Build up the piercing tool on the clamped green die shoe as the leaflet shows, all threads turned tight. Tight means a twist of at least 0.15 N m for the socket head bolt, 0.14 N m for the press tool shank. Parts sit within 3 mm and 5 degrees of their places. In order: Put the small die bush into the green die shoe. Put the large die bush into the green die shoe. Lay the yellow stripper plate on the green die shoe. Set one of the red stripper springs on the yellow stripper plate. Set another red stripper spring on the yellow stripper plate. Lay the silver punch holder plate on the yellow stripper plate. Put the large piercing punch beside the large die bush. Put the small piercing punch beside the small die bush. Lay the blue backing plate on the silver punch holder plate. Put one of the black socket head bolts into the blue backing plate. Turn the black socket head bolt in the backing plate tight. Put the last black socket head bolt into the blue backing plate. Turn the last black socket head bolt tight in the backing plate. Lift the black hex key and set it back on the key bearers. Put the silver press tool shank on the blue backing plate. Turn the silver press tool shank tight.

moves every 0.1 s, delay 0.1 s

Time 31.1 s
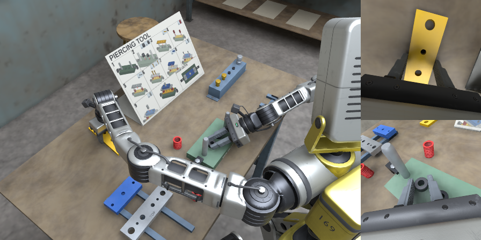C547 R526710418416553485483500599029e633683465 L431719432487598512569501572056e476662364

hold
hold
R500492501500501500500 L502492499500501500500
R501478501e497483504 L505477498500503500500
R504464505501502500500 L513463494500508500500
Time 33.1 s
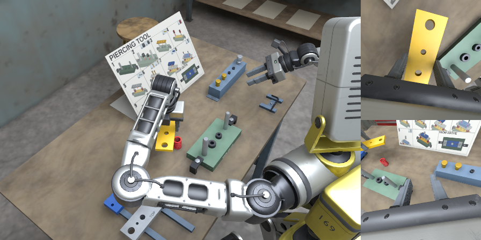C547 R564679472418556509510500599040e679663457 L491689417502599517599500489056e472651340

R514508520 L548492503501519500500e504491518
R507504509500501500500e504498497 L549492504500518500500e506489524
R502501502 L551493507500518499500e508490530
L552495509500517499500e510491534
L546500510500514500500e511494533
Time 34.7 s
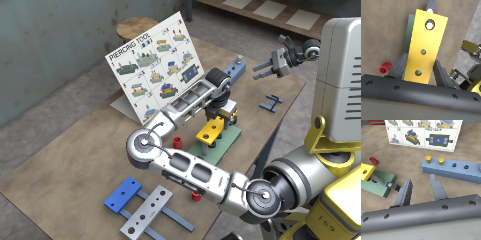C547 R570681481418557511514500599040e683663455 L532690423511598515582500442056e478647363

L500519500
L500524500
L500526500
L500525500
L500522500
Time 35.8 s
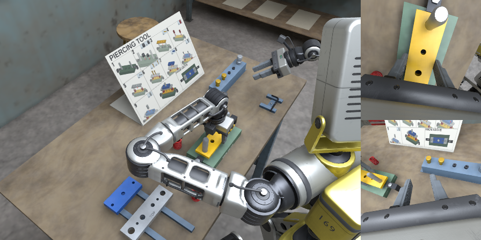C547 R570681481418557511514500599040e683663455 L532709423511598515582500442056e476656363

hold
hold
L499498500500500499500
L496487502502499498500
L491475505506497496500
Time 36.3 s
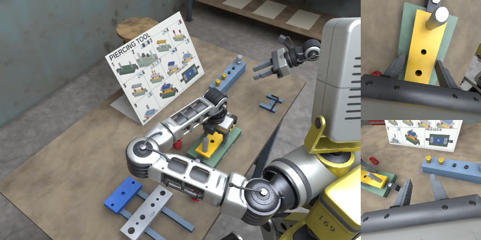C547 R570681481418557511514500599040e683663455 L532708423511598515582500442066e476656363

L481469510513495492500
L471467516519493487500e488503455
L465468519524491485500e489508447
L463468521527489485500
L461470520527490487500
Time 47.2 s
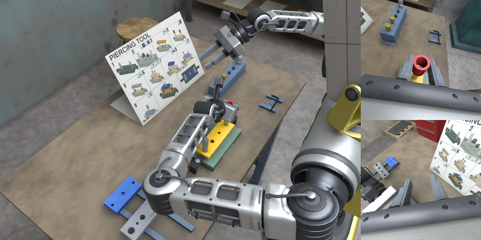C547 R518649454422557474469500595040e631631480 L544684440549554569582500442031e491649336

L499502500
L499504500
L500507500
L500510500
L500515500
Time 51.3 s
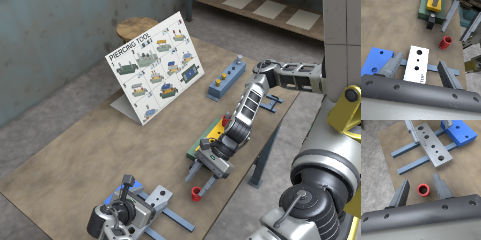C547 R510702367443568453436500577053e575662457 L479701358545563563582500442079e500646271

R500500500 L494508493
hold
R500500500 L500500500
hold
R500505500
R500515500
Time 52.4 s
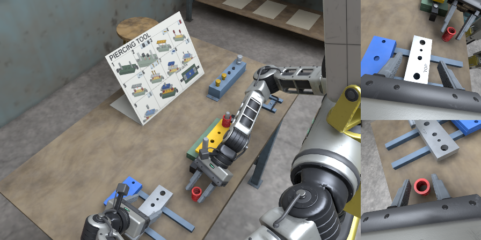C547 R510713367444568453436500577046e577667455 L476704355544564562582500442079e500647272

hold
hold
R500500500500500500460
R500500500500500500460
R500500500500500500490
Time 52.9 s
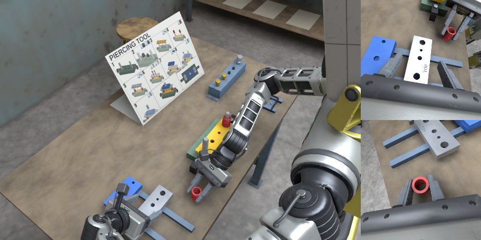C547 R510714367444568453436500577031e577668455 L476704355544564562582500442079e500646272

R500500500500500500490
R500500500500500500490
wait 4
R500484501
R500468504500501500500
R502458512500502500500e498476514
R505457521500503500500e504472520
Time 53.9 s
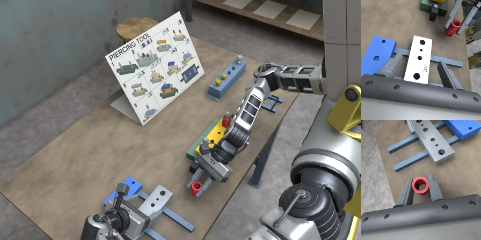C547 R510706368443568454437500577031e577665456 L476704355544564562582500442079e500646272

R506460530500504500500e512471524
R508465536500504500500
R509470542500504500500
R509474545500504500500
R509480547500504500500
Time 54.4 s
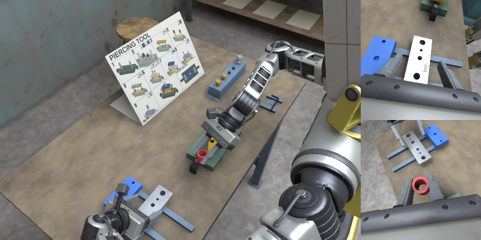C547 R514686387440568458443500582031e585651469 L476704355544564563582500442079e500646272

R510486546500504500500e539479519
R508497536
R505507524500501500500
R502509512
hold
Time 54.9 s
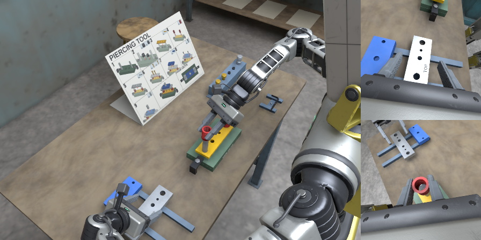C547 R518684406438568461446500584031e602643478 L476704355544564562582500442079e500646272

hold
hold
R500502500 L500508500
R500504500 L500515500500500500496
R500507500 L500519500
R500510500 L499518500500500500496
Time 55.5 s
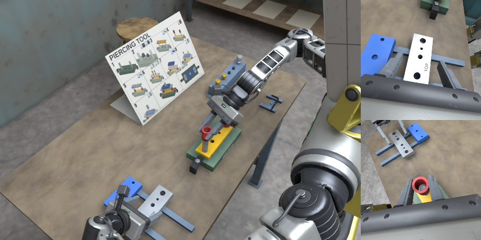C547 R518685406438568461446500584031e603644478 L476708355544564562582500442075e499648272

R500515500 L500513500
R500520500 L500507500500500500460
R500523500 L500503500500500500460
R501525500 L500502500500500500490
R500524500e500510497 L500502500500500500490
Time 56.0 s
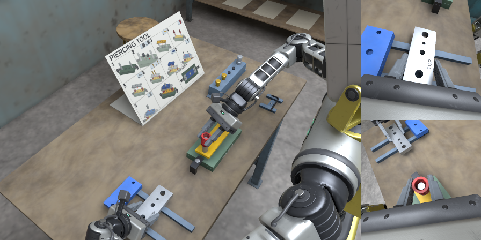C547 R518694406438568461446500584031e604649477 L476713355545564562582500442056e499650274

R500520500 L500502500500500500490
R500511500
hold
hold
R500501500500501499511
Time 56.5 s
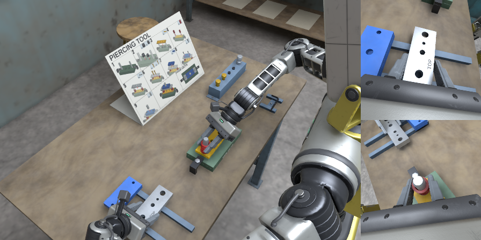C547 R518702406438568461446500584031e604653476 L476713355545564562582500442056e499650274

hold
hold
hold
R499493500 L501493501
R499480501 L502478502
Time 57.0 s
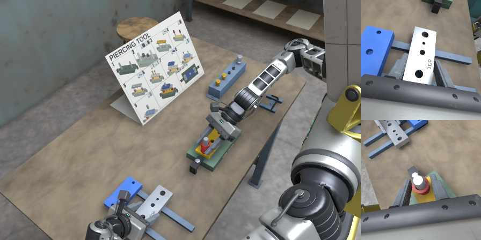C547 R518702406438568461447500585042e604653476 L476713355545564562582500442056e499650274

R501468502 L506461508
R503461504 L512451517
R505466517e513475508 L520453525
R508481536500501500500e529476509 L525460531
R511493549500502501500e540481507 L529469535
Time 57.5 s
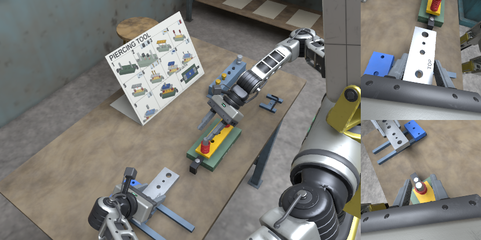C547 R519686411438568461447500585042e606644479 L482695363544565562582500442056e499645271

R513499553500502501500 L532476537
R513501553500502500500 L533480538e490498516
R512502553500502500500 L533483539e488499521
R512503553500502501503 L533486540e488502524
R513504553500502501500 L533488540e488504528
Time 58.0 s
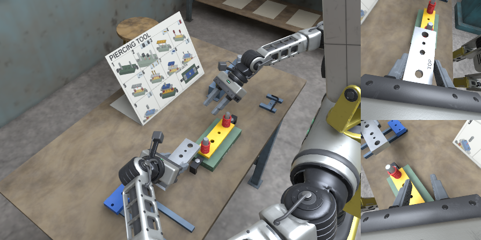C547 R525686439436568464451500587043e627638480 L499685384544565562582499442056e495643279

R513504553500503500500 L533490540501500500500e488503532
R513504552500503500500 L533491540e488500536
R512505552500502501500 L534493540e490501539
R512506553500502501500 L534495540e492501543
R512506553500502500500 L534497540e494500544
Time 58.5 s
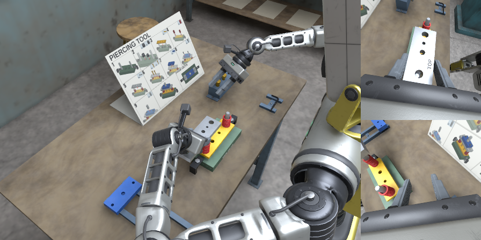C547 R531688467434567466455500589045e638637479 L517682405544565562582500442056e488645297

R513508552500502500500 L533500540e497501546
R511509546500502500500 L529503535e500502541
R509511537 L520509525e502504529
R505508524501501500500 L511509514
R502504510 L503504505
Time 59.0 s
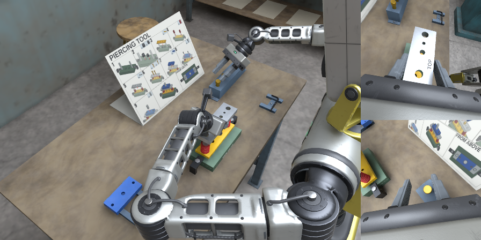C547 R537693492433567468458501591045e637638478 L532686423544565562582499442056e487645319

hold
hold
hold
R501506500 L499500500502500499500
R501513500500500501496 L499502500
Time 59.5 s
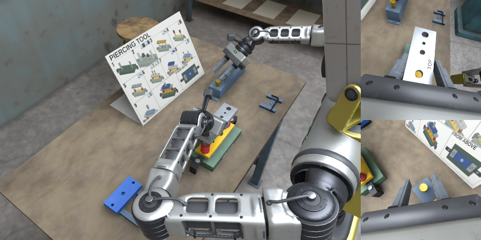C547 R537693493432567469458500591045e637639479 L532686424544565562582500442056e487646321

R501516500 L499505500502500499500
R501515500500500500495 L499507500
R501511500 L500512499
R500506499 L499514500
L499509500
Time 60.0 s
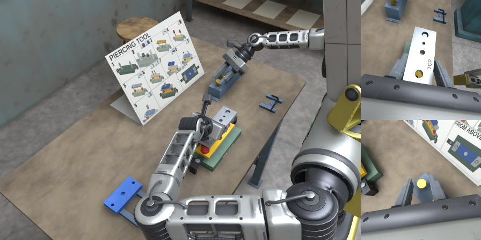C547 R537701493432566469458500591036e636641478 L532692424545563563581500442056e488650320

L499501499
R500500500500500500464
hold
hold
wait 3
L500501500500500500510
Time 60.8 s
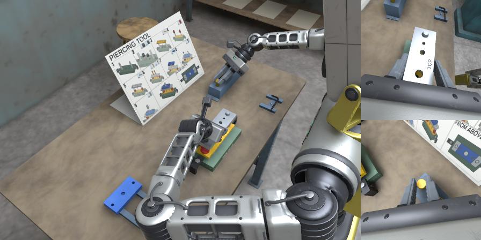C547 R537701493432566468458500591021e635642479 L532694424545563563581500442056e488651320

hold
hold
L500502499
R500494500 L498495497
R500481500 L495484494
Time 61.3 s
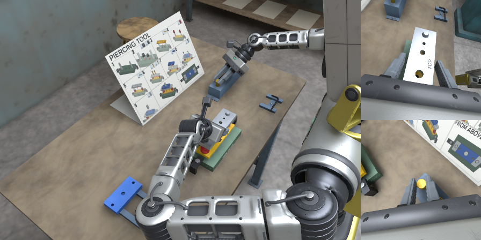C547 R537701493432566469458500591021e635642479 L532694424545563563581500442066e488651320

R500469500 L487478486
R500464500 L475481474501500500500
R499464493500499500500 L464488467501500499503
R497466479500497500500 L460494466501500499500
R495472466500495500500 L458497468501500499500
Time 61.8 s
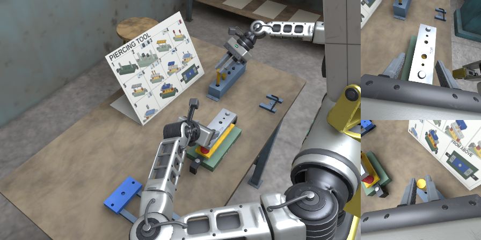C547 R537686492432567468458500591021e638637478 L522685414545562564582500442069e487648307

R493478457500494500500 L457500469501500499500
R492483452500493500500 L456503470501500499504
R492486450499492501500 L456505470501501499500
R493488450499491500500 L457507471501501499500e505499482
R493490449500491500500e491496503 L456508471501500499500
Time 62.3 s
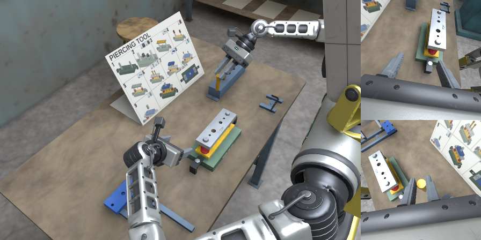C547 R534675469436566461448500585021e640635478 L499686397546560565582500442073e491649291

R493491448500491500500 L456509472501500499504
R492492448500492500500 L456511472502500499500
R493494449499492500500 L456513473
R493495449499492500500 L457515473501500499500
R492496449500492500500 L458517474
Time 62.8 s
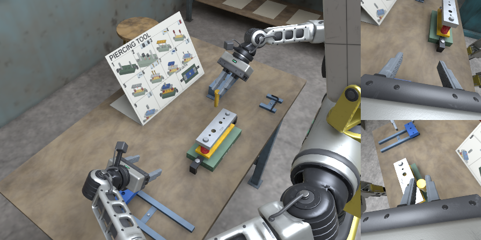C547 R530671442443567452435500576021e633634480 L476691382547557567582500442077e492650288

R492498449500493500500 L459521475501500499500
R494503456500495501500 L465523480
R496510468499496501500 L477523487
R498510482 L488517494
R499505493 L495509498
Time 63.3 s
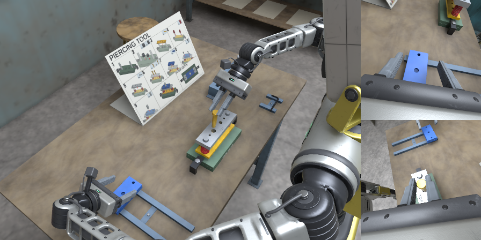C547 R527672417449566445427500568021e620636481 L456703370548555568581500442077e491654297

R500501499
hold
hold
R501502501501500499500
R501504501
R500507500
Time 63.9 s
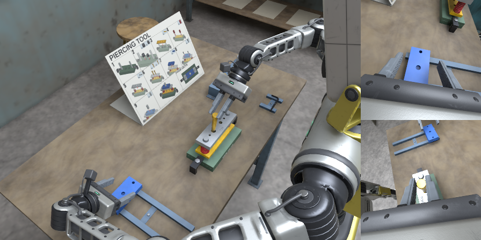C547 R527673416449566445427500568021e618636481 L456704369548556567581500442077e490655299

R500510500
R500514500e500502500
R500519500
R500523500
R501525500
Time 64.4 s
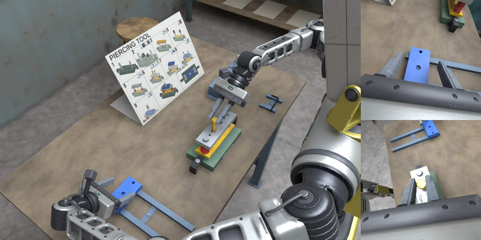C547 R527680416449567445427500568021e618638481 L456704369548556567581500442077e490655299

R500523501
R500519501
R501511500
hold
hold
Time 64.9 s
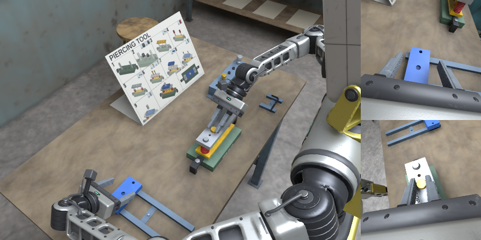C547 R527690416450567445427500568021e618642480 L455704369548556567582500442077e490655299

hold
R500500501500500500511
hold
hold
R500500500
R501493504500503500500
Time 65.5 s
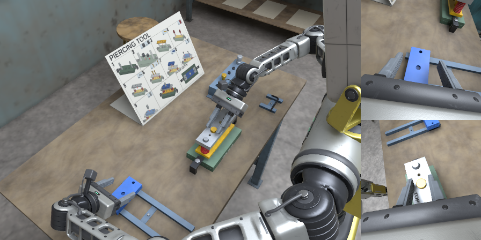C547 R527691417449567445427500568032e618642480 L456704369548556567582500442077e490655299

R502480512500507499500
R503476527501515499500
R506483544501525499503
R508493556501532498505
R509498561501537497500
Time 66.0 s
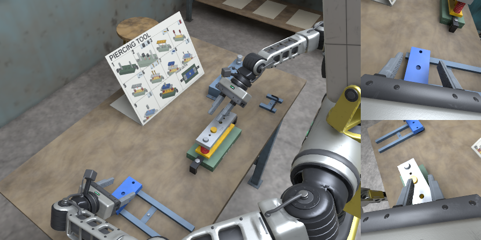C547 R528683428439568459444500583033e627638480 L455704369548556568581500442077e490655299

R510502563501540497500
R511504563500543497500
R513506563500544497505e510496498
R513506564500545497500e500499500
R514507563499544497500e495501502
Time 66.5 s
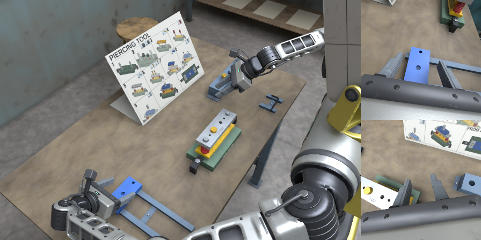C547 R533684458430571504506500600042e640636478 L456704369548556568581500442077e490655299

R516510561498543497500
R516511560499541498500
R516512559499538498500
R515514552498531498503
R512515541498523498500
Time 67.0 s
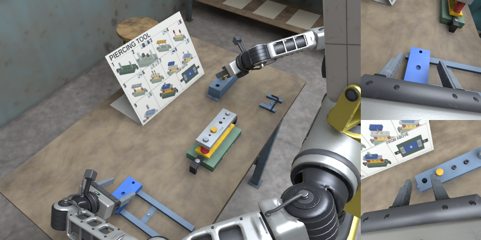C547 R542689494459575552578500562042e635637479 L456704369548556567582500442077e490655299

R508512526499515499500
R504506511
hold
R500500500
hold
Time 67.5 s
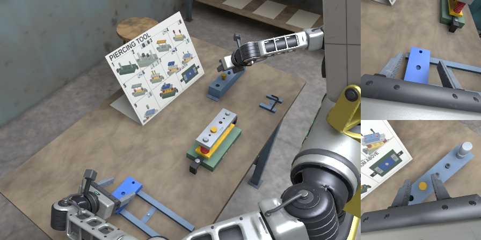C547 R546693506473576559591500542045e631639480 L455704369548556567582500442077e490655299

hold
hold
R499507500
R499513500500500500495
R500517500
R500516500500500500496
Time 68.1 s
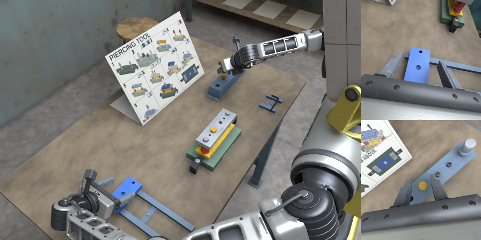C547 R545696506473576559591500542040e631640480 L456704369548556568582500442077e490655299

R500511499
R500506499
R500502500
hold
hold
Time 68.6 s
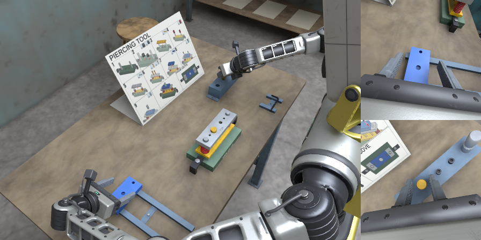C547 R545701506473576559591500542036e630642479 L456704369548556567581500442077e490655299

R500500500500500500464
hold
hold
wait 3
R500487500
R500474500
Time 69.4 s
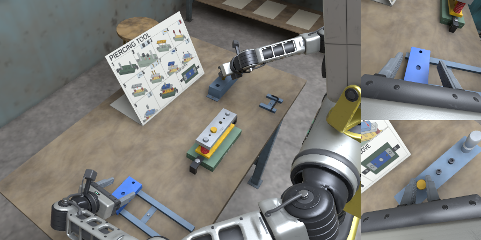C547 R545701506473576559591500542021e630642479 L456704369548556567581500442077e490655299

R500465500e503486501
R500464498
R498465487500498500500
R496470473500496500500
R493475461500495500500
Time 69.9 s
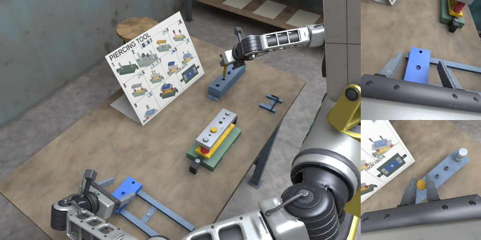C547 R545686505473576558591500542021e632636480 L455704369548556568582500442077e490655299

R491481454500494500500
R491486451500493500500
R491488450500492500500
R491490449500491500500e478498502
R491492449500491500500e473497501
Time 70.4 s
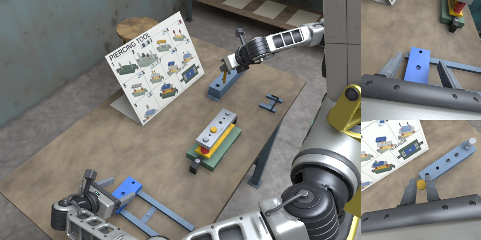C547 R541674480465576555584500554021e626635481 L456704369548556567581500442077e490655299

R491493449500492499500e466498500
R491494448500492499500e461500498
R491495448500492500500e459500496
R492495448499492501500e456498491
R492497448499493500500e452489488
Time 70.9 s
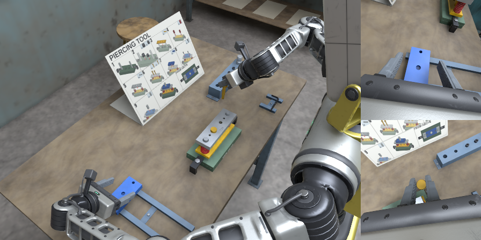C547 R537671452457576549575500566021e607635480 L455704369548556567581500442077e490655299

R492501450500494500500e451478484
R494507461500495500500e462478485
R496512475e475486488
R498509489
R499503496500499500500
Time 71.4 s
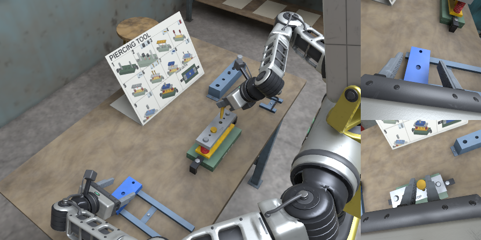C547 R533673430453576544568500573021e586627473 L456704369548556567581500442077e490655299

hold
hold
R500502500 L501509500
R500504501500500499500 L501517500501499500497
R500507501 L501521501
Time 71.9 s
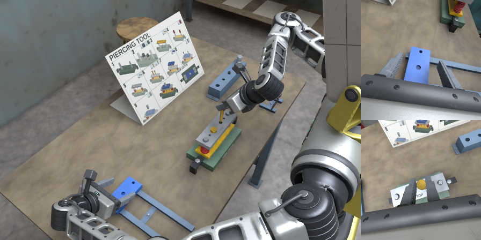C547 R533674429452576544568500574021e585627472 L456705369548556568582500442077e491655299

R500509500 L500520500500500500496
R500514500 L500514500
R500519500 L500508500500500500460
R500523500 L500503500500500500460
R501524500 L500502500500500500490
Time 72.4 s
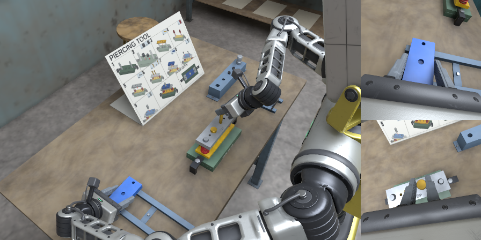C547 R533680429453577544568500574021e584631472 L456713370548555568582500442056e491659303

R500523500 L500502500500500500490
R500520500 L500502500500500500490
R500512500
hold
hold
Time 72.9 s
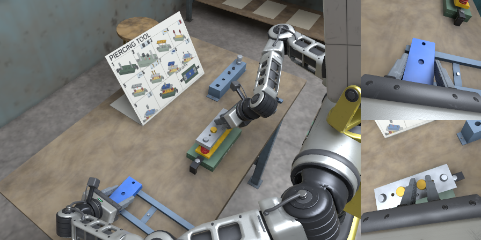C547 R533691429453576544568500574021e584637472 L456713370548555568582500442056e491659304

hold
hold
R500500500500500500511
hold
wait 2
R500494504499498499500 L501493500
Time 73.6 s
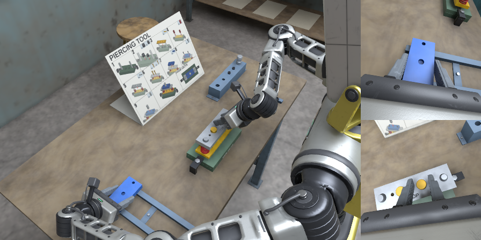C547 R533691429453576544568500574032e584637472 L456713370548555568582500442056e491659304

R501482510498494498500e520482510 L503477502
R504478521497489496500e542476519 L509460507500500500500
R509486536496483494500 L519449514
R511496546495478492500 L529455520
R512501548495474490500 L536463525
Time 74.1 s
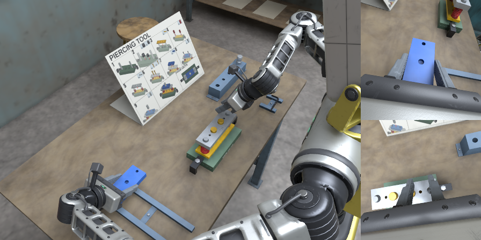C547 R535684438452581533555499583032e602630479 L460700372547556568582500443056e491654295

R511503546495472489503 L539471526e501490486
R511505545496472489500 L539476527e499492494
R512506546498471489500 L540481528e499495498
R513508547500469488500 L541484529e498497503
R514509547501468487500 L542487529e497498507
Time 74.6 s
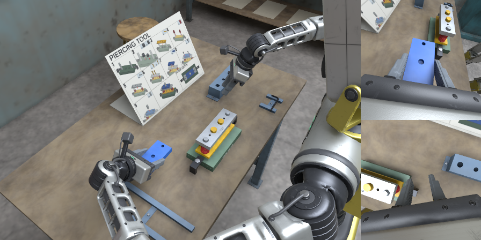C547 R541687466462592502504500600035e632628480 L482686388547556568582500443056e492649288

R514510548502467486500 L544488530e496499512
R515511550504467487500 L545489531e495498515
R515511552505468488500 L545491532
R514512553506470489500 L545493532
R513513553507473490500 L546495532
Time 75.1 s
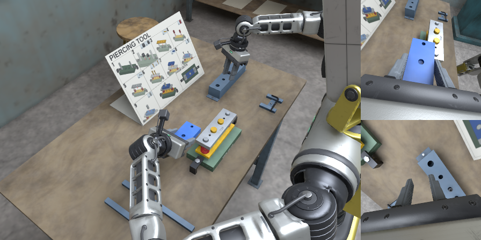C547 R548692493487599492448500585035e627628481 L505682405548556568582500443056e489648295

R512514550508476492500 L545497531
R510514542507481494500 L545499532
R507513530505487496500 L542502530
R503508516 L533508523
R501503505502498500500 L521510514e501502519
